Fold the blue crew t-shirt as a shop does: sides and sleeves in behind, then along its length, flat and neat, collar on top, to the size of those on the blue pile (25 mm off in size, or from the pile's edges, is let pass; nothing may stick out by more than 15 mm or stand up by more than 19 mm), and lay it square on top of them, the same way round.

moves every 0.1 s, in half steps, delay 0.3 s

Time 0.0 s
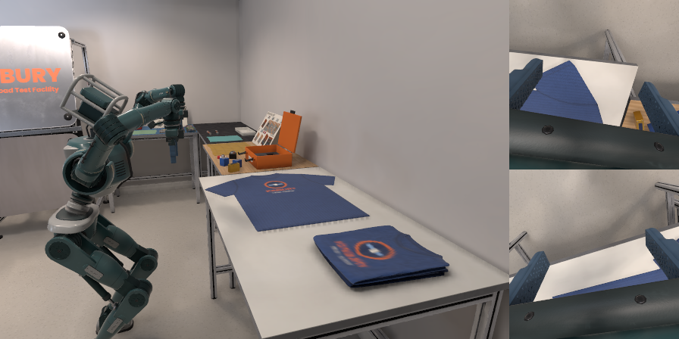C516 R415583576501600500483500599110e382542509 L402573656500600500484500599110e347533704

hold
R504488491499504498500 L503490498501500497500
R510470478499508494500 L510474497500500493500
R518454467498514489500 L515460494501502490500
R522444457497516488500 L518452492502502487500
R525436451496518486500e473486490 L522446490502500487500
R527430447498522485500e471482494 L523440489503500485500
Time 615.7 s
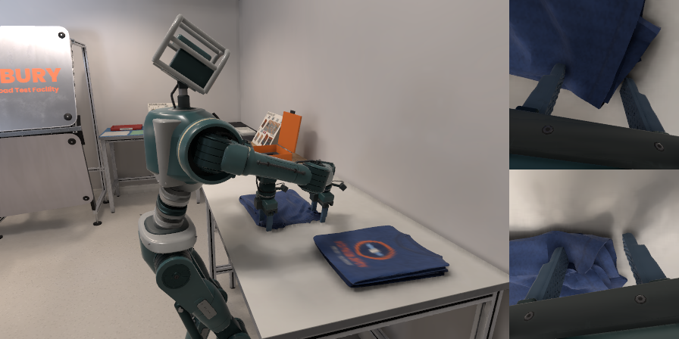C516 R564642558494599516535517408063e542573479 L507642539496599515536515408064e484581602

R500502500501500502500
R502502499503500501497 L499506503503500501497
L499506503503500501500
R500500500501500502497 L499506503503500501497
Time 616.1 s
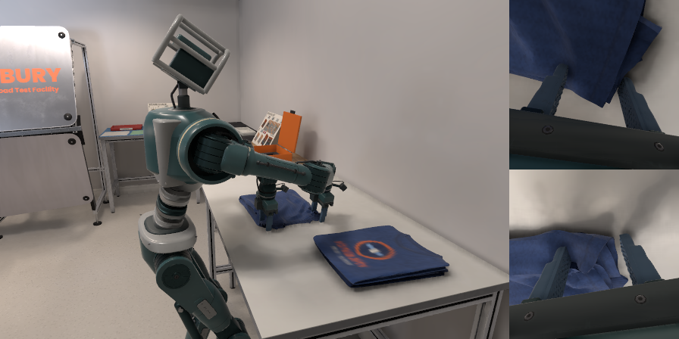C516 R563642558493598517535518408057e542574479 L507642539496599516535517408058e484581601

hold
R501500502500500500497 L499504505503500501497
hold
L499504503
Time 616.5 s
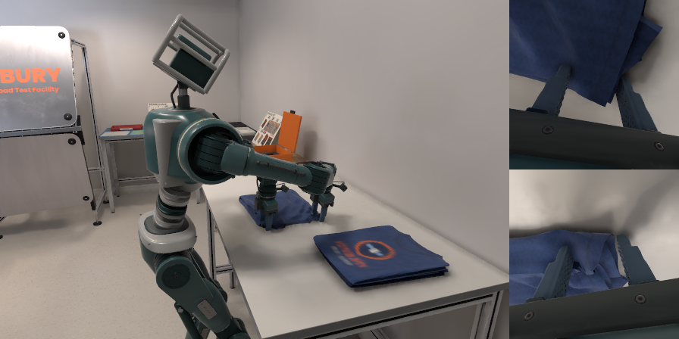C516 R563642557493598518535520408051e542574478 L508642539496599517535517408053e485581600

hold
hold
R500502500500500500497 L499504503503500501497
R500502500503500501500 L499504503505500501500
R500502500503500501497 L499504503505500501497
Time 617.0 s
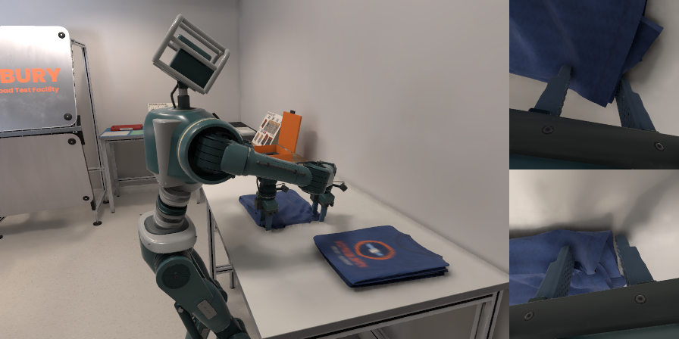C516 R563642558493598518535520408048e542574478 L507642539496598517535518408050e485581600

R502500499504500502500 L499506503506500503500
R500500500505500501497 L499506503506498503497
R500502500505500501500 L499506503506498503500
R500502500504500502497 L499506505508500502497
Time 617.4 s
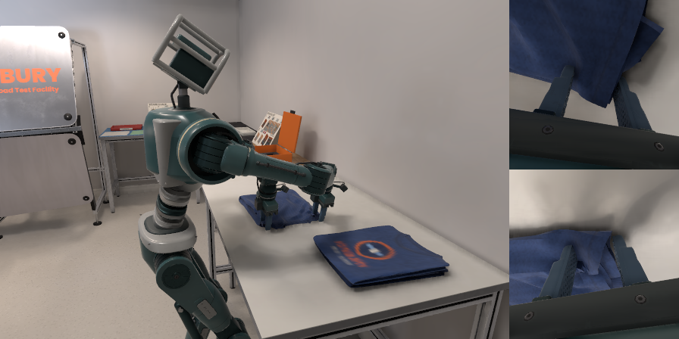C516 R563642558492598520535521409042e542574477 L507642539495598520535520409045e485581599

R500502500504500502500 L499506505508500502500
R500502500504500502497 L499506505508500502497
R500502500504500502500 L499506505508500502500
R501502502503500501497 L499506505506500503497
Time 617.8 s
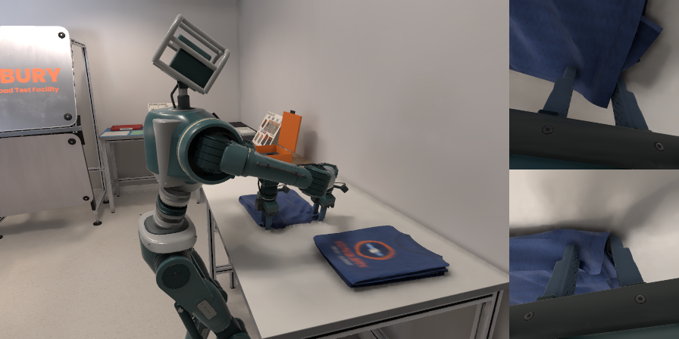C516 R563642558491597523535525410036e542575476 L508641539493597523535524409040e487580597

R501502502503500501500 L499508505506500503500
L499506505505500501497
hold
L500506507503500501497
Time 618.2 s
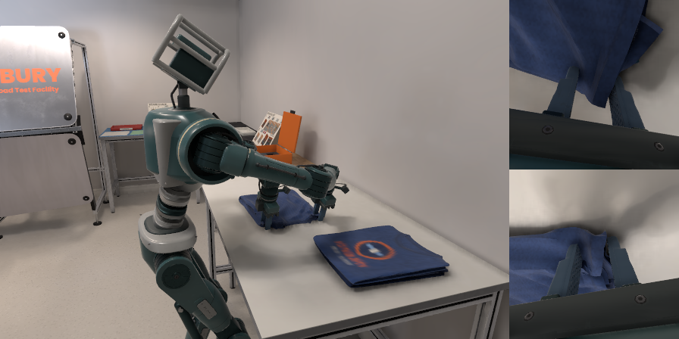C516 R564642557490596526534528410031e542576474 L508641539492596526535528410035e488580595

hold
L500506504
hold
R500502500500500500497 L499506505503500501497
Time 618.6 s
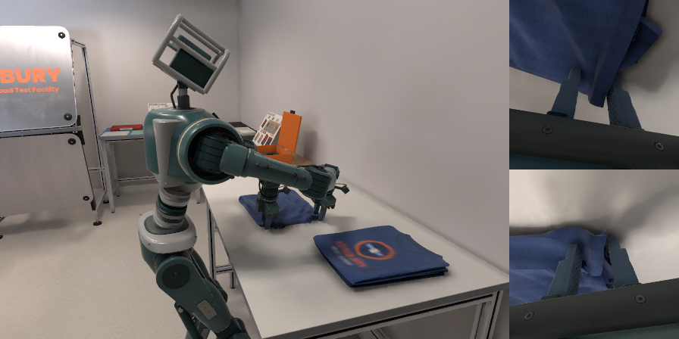C516 R564642557490596526534528410031e542576474 L508642539492596527535529411030e488580594

hold
L499504503501500502497
R501500502500500500497
L499504503500500500497
R500500500500500500497
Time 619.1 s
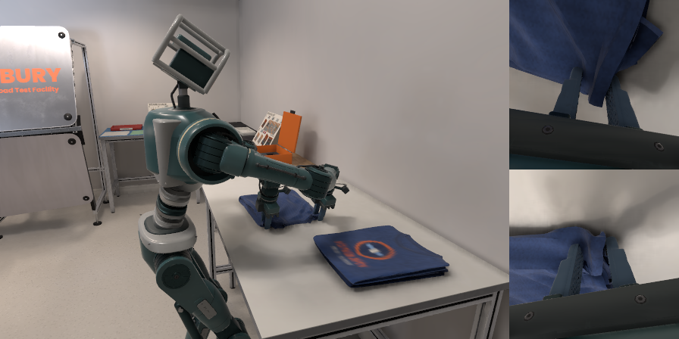C516 R564642557490596526534528410028e542576474 L508642539492596528534529411027e488580594

L500504500502500499497
R500500500500500500497
L500504500500500500497
R500500500500500500497
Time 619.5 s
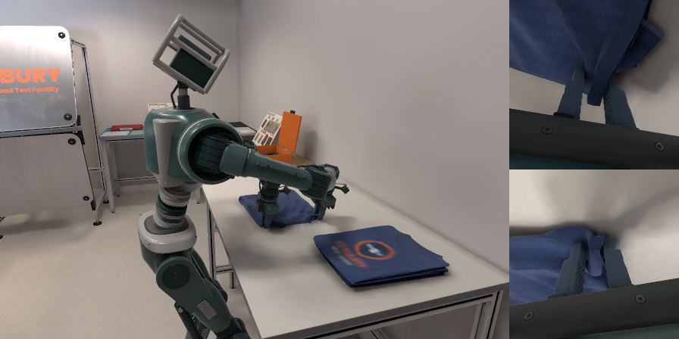C516 R564642558490596526534528410022e542576474 L507642539491596528534529411022e488580594

L499502498497500499497
R500502500500500500497
hold
R500502500500500500497 L502504499500500500500
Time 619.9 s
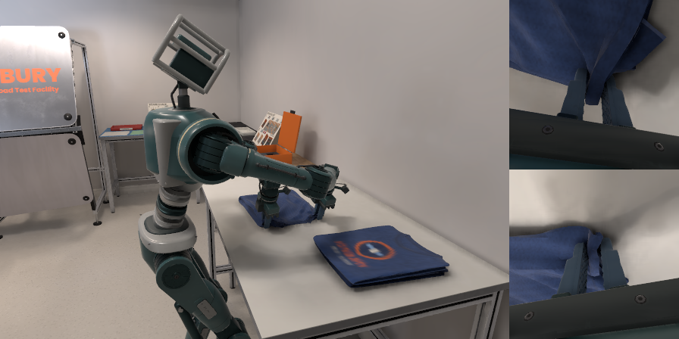C516 R563642558490596526534528410016e542576474 L507642540491595529534530411018e488580594

hold
R500500500500500500497
hold
R502502499500500500497
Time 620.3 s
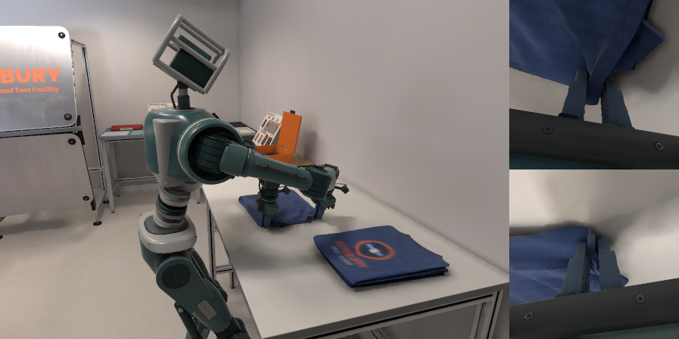C516 R563642558490596526534528410011e542576474 L507642540491595529534530411017e488580594

hold
hold
R500502500
L499502498
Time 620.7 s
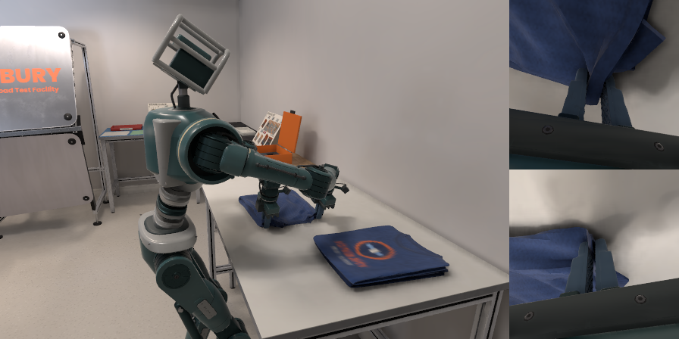C516 R563642558490596527534528410005e542576474 L507642540491595529534530411017e488580594

R500502500500500500507
hold
R500502500500500500507 Le503492501
L502502499
Le507486500
hold
L501500497e505484501
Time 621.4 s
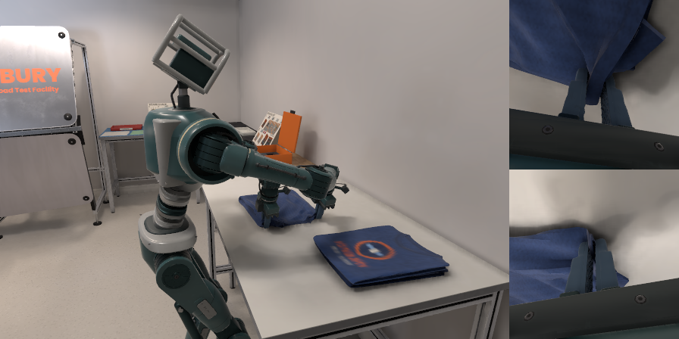C516 R563642558490596527534529410006e542576474 L507642540491595529534530411017e488580594

R500500500
L500502500498500501497
L500502500
hold
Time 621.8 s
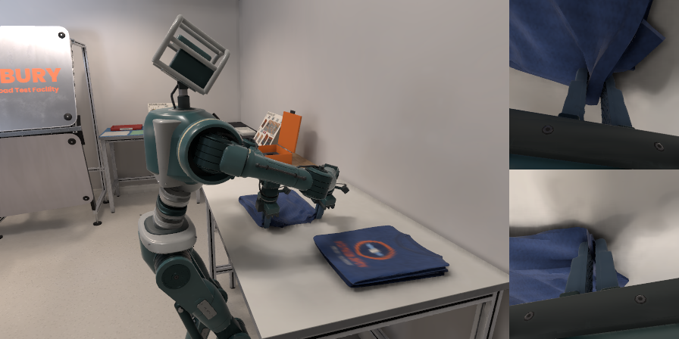C516 R563642558490596527534529410006e542576473 L507642540491595529534530411017e490577594

L501502497499500498500
hold
hold
L500502500
